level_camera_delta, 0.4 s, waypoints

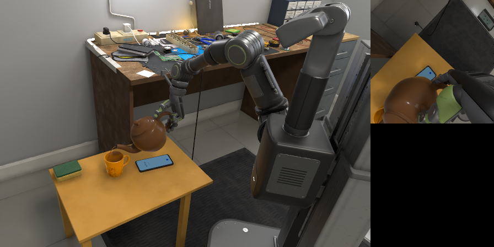R -42 617 982, -65 61 -46, 56 79 26, 72, tips 16 11 114, 26 98 111, 7 101 114, -12 48 56, -26 45 51. Camera 824, 4 53 85, 100 -8 0

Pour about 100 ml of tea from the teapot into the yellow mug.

R498492498501500498485t503536491i494483503m504473500r500500500l500500500
